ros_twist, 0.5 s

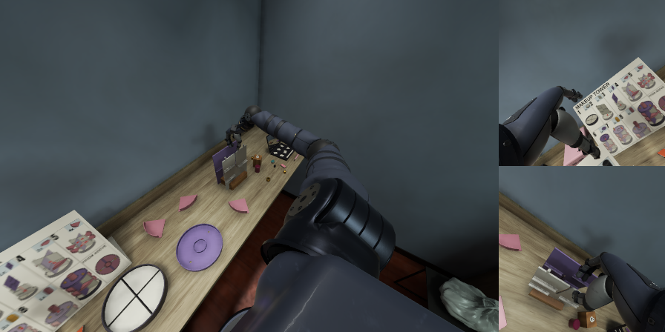R 555 -578 270, 0 1 -100, 100 -5 0, 26, tips 15 26 124, 24 67 125, 7 67 125, -10 41 66, -22 39 59. L 529 330 362, 42 -3 -91, -90 8 -42, 96, tips 15 12 123, 24 -105 124, 6 -106 125, -10 -40 66, -21 -39 60. Base. Head -54 43. Camera 99 -68 770, 42 -59 -68, -81 -58 0

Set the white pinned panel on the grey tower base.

right_twist: {linear: {x: 0.001, y: -0.001, z: -0.010}, angular: {x: 0.00, y: 0.00, z: 0.00}}
right_gripper: {position: 0.026}
right_thumb: {thumb_x: 0.000, thumb_y: 0.000, thumb_z: 0.000}
right_index: {index_x: 0.000, index_y: 0.000, index_z: 0.000}
right_middle: {middle_x: 0.000, middle_y: 0.000, middle_z: 0.000}
right_ring: {ring_x: 0.000, ring_y: 0.000, ring_z: 0.000}
right_little: {little_x: 0.000, little_y: 0.000, little_z: 0.000}
left_twist: {linear: {x: 0.000, y: 0.000, z: 0.000}, angular: {x: 0.00, y: 0.00, z: 0.00}}
left_gripper: {position: 0.096}
left_thumb: {thumb_x: 0.000, thumb_y: 0.000, thumb_z: 0.000}
left_index: {index_x: 0.000, index_y: 0.000, index_z: 0.000}
left_middle: {middle_x: 0.000, middle_y: 0.000, middle_z: 0.000}
left_ring: {ring_x: 0.000, ring_y: 0.000, ring_z: 0.000}
left_little: {little_x: 0.000, little_y: 0.000, little_z: 0.000}
cmd_vel: {linear: {x: 0.000, y: 0.000}, angular: {z: 0.000}}
head: {pan: 0.00, tilt: 0.00}
